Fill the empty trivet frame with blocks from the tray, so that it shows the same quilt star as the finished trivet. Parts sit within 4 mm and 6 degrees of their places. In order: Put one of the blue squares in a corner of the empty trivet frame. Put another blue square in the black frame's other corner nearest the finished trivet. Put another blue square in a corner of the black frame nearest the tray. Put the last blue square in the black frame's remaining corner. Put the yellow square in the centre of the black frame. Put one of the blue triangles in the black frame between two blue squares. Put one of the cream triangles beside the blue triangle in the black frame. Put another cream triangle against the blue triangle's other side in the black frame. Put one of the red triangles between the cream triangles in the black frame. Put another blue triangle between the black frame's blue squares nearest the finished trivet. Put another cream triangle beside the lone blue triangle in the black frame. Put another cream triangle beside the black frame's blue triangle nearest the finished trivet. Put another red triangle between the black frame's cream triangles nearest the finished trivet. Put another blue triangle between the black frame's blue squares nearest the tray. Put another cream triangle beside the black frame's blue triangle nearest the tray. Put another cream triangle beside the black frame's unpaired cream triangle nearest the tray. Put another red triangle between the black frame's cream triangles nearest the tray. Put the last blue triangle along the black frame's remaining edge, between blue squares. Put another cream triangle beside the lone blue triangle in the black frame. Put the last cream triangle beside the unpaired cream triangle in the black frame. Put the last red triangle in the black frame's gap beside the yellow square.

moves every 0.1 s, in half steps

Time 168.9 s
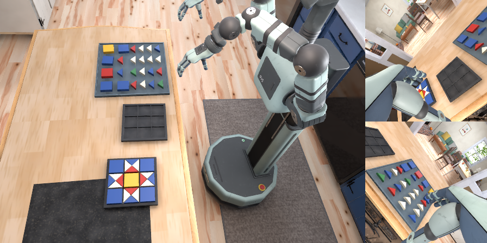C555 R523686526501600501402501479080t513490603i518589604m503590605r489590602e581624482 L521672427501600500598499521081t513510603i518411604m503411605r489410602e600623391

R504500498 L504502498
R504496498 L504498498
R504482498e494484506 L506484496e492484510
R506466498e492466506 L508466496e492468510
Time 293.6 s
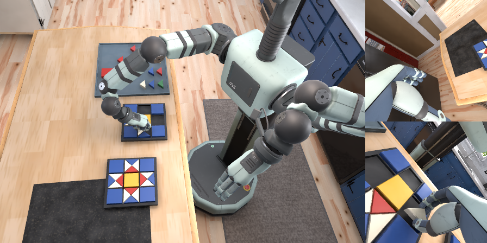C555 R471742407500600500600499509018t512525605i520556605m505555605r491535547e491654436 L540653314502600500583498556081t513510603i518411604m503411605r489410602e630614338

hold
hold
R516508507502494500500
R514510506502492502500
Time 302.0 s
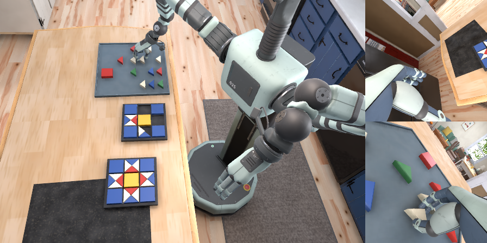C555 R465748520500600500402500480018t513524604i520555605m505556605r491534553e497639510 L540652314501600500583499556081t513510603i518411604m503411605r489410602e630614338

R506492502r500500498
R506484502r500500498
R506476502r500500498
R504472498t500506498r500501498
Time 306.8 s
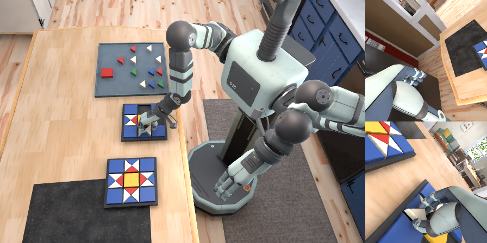C555 R480744407498600499401498489018t513525604i520555605m505555605r491536547e513630425 L540652314502600500583498556081t513510603i518411604m503411605r489410602e630614338

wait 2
Rt500504499i500498499m500498499
Rt499500500i500499500m500499500
Rt500499500i500501500m500501500
Rt500499500
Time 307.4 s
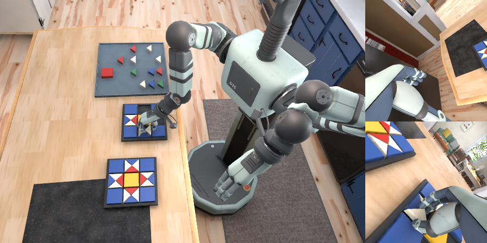C555 R480744407499600499401498489020t513523604i520555605m505556605r491536547e513630425 L540652314502600500583498556081t513510603i518411604m503411605r489410602e630614338

Rt500499500i500501500m500501500
Rt500499500i500502500m500502500
Rt500496500i500504500m500504500
Rt500495500
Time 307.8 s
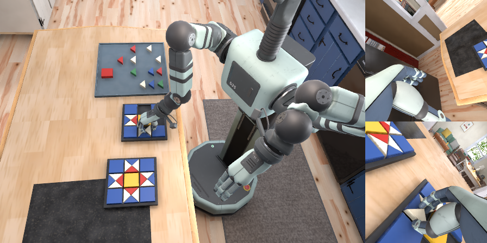C555 R480744407499600499401498489023t513522604i520558605m505559605r491536547e513630425 L540652314502600500583498556081t513510603i518411604m503411605r489410602e630614338

Rm500502500
Rt500497500
R504498502m500499500
R504490504
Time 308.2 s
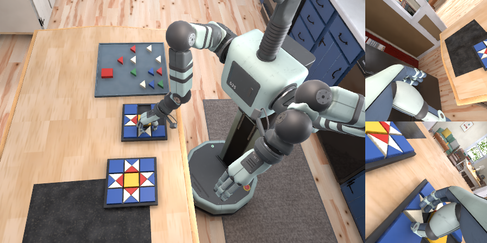C555 R480744407499600499401498489029t513518604i520560605m505560605r491536547e513630426 L540652314502600500583498556081t513510603i518411604m503411605r489410602e630614338

R504476504r500499502
R504460504t500501500m500501500r500498505
R506456504m500501500r500498506
R506468504
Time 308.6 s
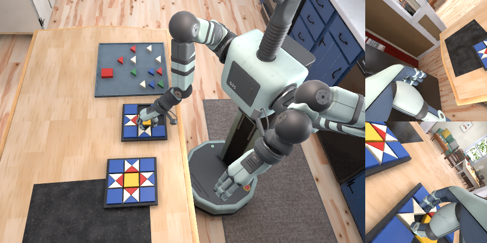C555 R480737407498600499401498489029t513518604i520560605m505560605r491534551e515623430 L540652314502600500583498556081t513510603i518411604m503411605r489410602e630614338

R504484502t500500501r500500504
Rt500499500
hold
hold
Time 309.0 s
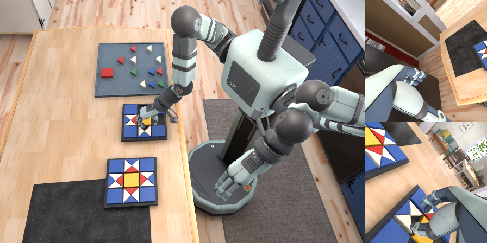C555 R480734407499600499401498489030t513518604i520560605m505561605r491534555e516621431 L540652314502600500583499556081t513510603i518411604m503411605r489410602e630614338

hold
B496503500
B486509500
B473517500
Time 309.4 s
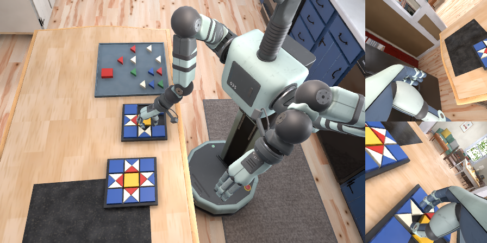C555 R480735407499600499401499489030t513518604i520560605m505561605r491534555e519621431 L541653314502600500583498556081t513510603i518411604m503411605r489410602e633614338

B465522500
B467522501
B476516503
hold
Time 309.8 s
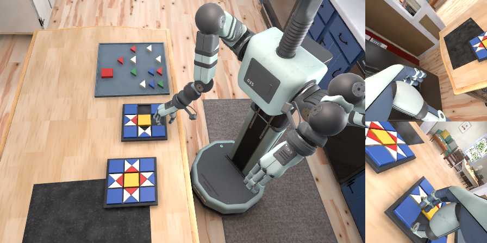C555 R499733410498600497401497489030t513518604i520560605m505561605r491534555e534621430 L561649319500600499583501556081t513510603i518411604m503411605r489410602e648615338

hold
hold
hold
hold
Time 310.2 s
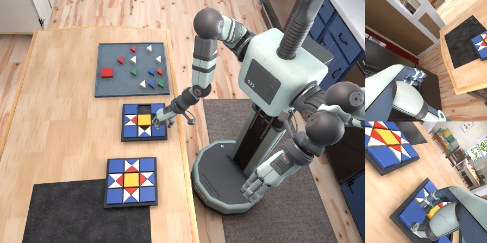C555 R496736406499600499401499489030t513518604i520560605m505561605r491534555e533623430 L557652313502600500582498557081t513510603i518411604m503411605r489410602e647615337

hold
hold
hold
hold
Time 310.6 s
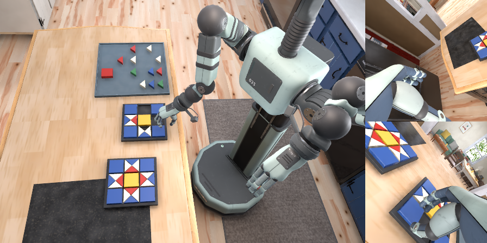C555 R499734408498600498401498489030t513518604i520560605m505561605r491534555e534622430 L560651316500600500583500556081t513510603i518411604m503411605r489410602e648615337

hold
R498502504i500499500m500499500 L500504500
R498498512t500502500
R487498526t500506499i499497499m500497499r500500499
